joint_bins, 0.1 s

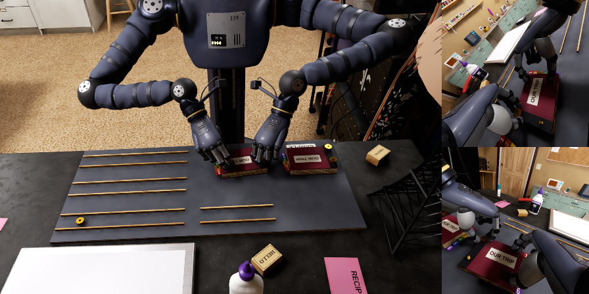R joints 52 39 -68 123 32 -66 80, 483 -16 814, 2 44 -90, 99 13 9, 47, tips 15 16 125, 24 78 125, 6 78 125, -10 40 66, -21 39 59. L joints 91 45 -104 118 57 -50 48, 497 85 814, 0 0 -100, -79 61 -1, 14, tips 15 -32 124, 24 -61 125, 6 -60 125, -10 -40 66, -21 -39 60. Torso joints 573. Base. Camera 1180 -25 1491, -74 -1 -68, 2 100 -4

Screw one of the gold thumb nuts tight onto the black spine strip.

128 128 128 128 128 128 128 139 128 128 128 128 128 128 128 128 128 128 128 128 128 128 128 131 129 125 124 143 136 103 0 130 117 122 127 134 126 127 133 125 128 128 128 128 129 127 128 128 128 128
